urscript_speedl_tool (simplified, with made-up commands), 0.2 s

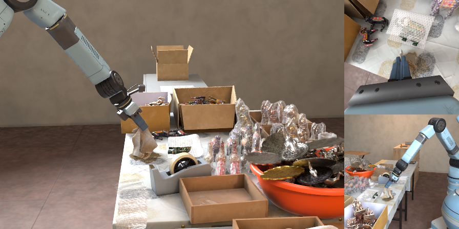R -119 451 1585, 51 81 30, 51 0 -86, 2. Camera 1306, 0 25 97, 100 1 0

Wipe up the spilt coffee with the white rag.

speedl(in_tool([-0.082, 0.084, 0.066, 0.00, 0.00, 0.00]), a=5)
rq_move(241)
